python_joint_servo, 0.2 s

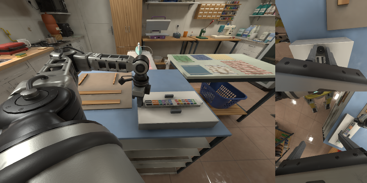R joints 158 17 -105 85 -26 104 -113, 279 -42 443, 0 0 -100, 0 100 0, 110. L joints 85 79 -87 127 88 -89 -8, 334 307 78, 0 0 -100, 84 54 0, 28. Torso joints 455. Base. Head 48 39. Camera 97 64 429, 52 58 -63, 74 -67 0
right.servo_j([2.758, 0.301, -1.837, 1.489, -0.462, 1.811, -1.972])
right.gripper.move(0.110)
left.servo_j([1.486, 1.371, -1.521, 2.221, 1.536, -1.552, -0.147])
left.gripper.move(0.028)
torso.move(0.455)
base.move(0.000, 0.000, 0.000)
head.move(0.839, 0.682)

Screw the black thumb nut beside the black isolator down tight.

left.servo_j([1.461, 1.370, -1.495, 2.227, 1.533, -1.557, 0.375])
left.gripper.move(0.040)
head.move(0.839, 0.680)
